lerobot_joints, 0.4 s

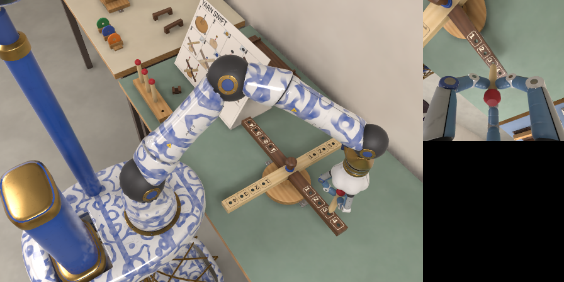R joints 1 39 -47 87 30 68 12, 491 -265 192, -1 0 -100, 42 -91 -1, 11, tips 0 -15 132, 11 6 132, -11 7 132. Torso joints 585. Base. Camera -27 -501 1103, 29 51 -81, 85 -52 -2
{"j1.pos": 0.8, "j2.pos": 39.3, "j3.pos": -46.8, "j4.pos": 86.8, "j5.pos": 29.6, "j6.pos": 67.7, "j7.pos": 12.1, "grip.pos": 8, "thumb_x.pos": 0.0, "thumb_y.pos": -15.3, "thumb_z.pos": 131.5, "index_x.pos": 11.4, "index_y.pos": 5.7, "index_z.pos": 131.9, "middle_x.pos": -11.4, "middle_y.pos": 6.6, "middle_z.pos": 131.7, "t1.pos": 585.0, "forward.pos": 0.0, "left.pos": 0.0, "turn_left.pos": 0.0}

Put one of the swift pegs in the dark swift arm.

{"j1.pos": 1.3, "j2.pos": 40.3, "j3.pos": -45.9, "j4.pos": 88.3, "j5.pos": 30.4, "j6.pos": 65.3, "j7.pos": 11.4, "grip.pos": 0, "thumb_x.pos": 0.0, "thumb_y.pos": -11.4, "thumb_z.pos": 129.2, "index_x.pos": 6.0, "index_y.pos": 2.2, "index_z.pos": 128.7, "middle_x.pos": -5.4, "middle_y.pos": 2.9, "middle_z.pos": 127.8, "t1.pos": 585.0, "forward.pos": 0.0, "left.pos": 0.0, "turn_left.pos": 0.0}
